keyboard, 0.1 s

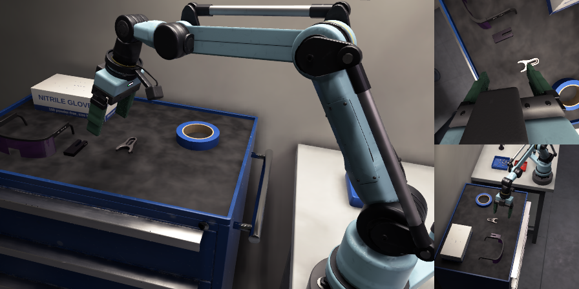R -204 361 679, -31 94 13, 39 0 92, 84. Camera 1432, 4 51 86, 100 -8 0

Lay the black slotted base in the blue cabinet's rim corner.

> a18 f9 w8 i1 q3 j2
